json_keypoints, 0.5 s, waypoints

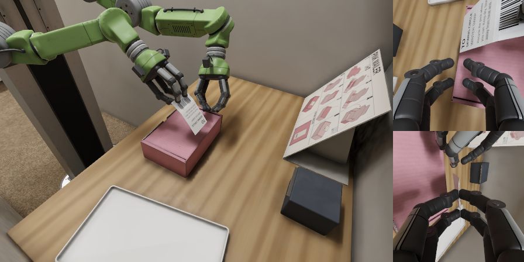R 535 38 995, 79 2 -62, 62 1 79, 0, tips 18 -4 146, 18 7 146, -18 8 146, -18 -3 146. L 604 118 937, 26 -54 -81, -97 -16 -20, 13, tips 18 15 147, 18 -15 146, -18 -15 147, -18 15 147. Base. Camera 824 -358 1318, -36 64 -68, 86 52 3
{"right": {"points": [440.9, 36.5, 1069.0, 529.1, 38.2, 987.1, 541.5, 38.5, 1002.8], "thumb": [18.4, -4.3, 146.5], "index": [18.4, 6.8, 146.3], "middle": [-18.4, 8.4, 146.2], "ring": [-18.4, -2.9, 146.2]}, "left": {"points": [573.3, 182.7, 1033.4, 587.9, 115.8, 933.4, 620.2, 121.1, 940.1], "thumb": [18.3, 14.6, 146.7], "index": [18.4, -14.8, 146.4], "middle": [-18.4, -14.8, 146.6], "ring": [-18.4, 14.9, 146.6]}, "base": [0.0, 0.0, 0.000]}

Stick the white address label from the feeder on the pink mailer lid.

{"right": {"points": [443.9, 35.9, 1050.2, 532.2, 37.9, 968.3, 544.5, 38.2, 984.0], "thumb": [18.4, 6.8, 140.8], "index": [18.4, -10.1, 137.4], "middle": [-18.4, -7.4, 138.3], "ring": [-18.4, 11.1, 139.1]}, "left": {"points": [574.2, 182.7, 1033.2, 588.7, 115.8, 933.3, 621.1, 121.1, 940.0], "index": [18.4, -15.6, 146.8], "middle": [-18.4, -15.1, 146.7], "ring": [-18.4, 15.0, 147.0]}, "base": [-0.1, 0.0, 0.000]}
